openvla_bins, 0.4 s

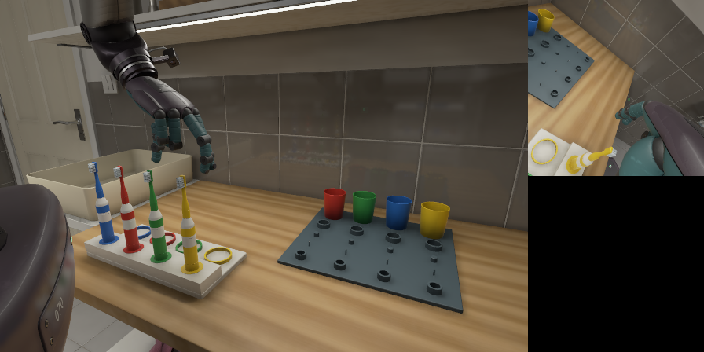R -139 -27 500, 2 96 29, 86 13 -49, 96, tips 15 -12 123, 23 106 124, 6 106 125, -10 40 66, -22 39 59. Base. Camera 351, -3 -96 -29

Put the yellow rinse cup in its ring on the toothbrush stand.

151 134 136 127 115 124 176 128 145 129 128 113 129 128 113 128 128 128 128 128 128 128 128 128 128
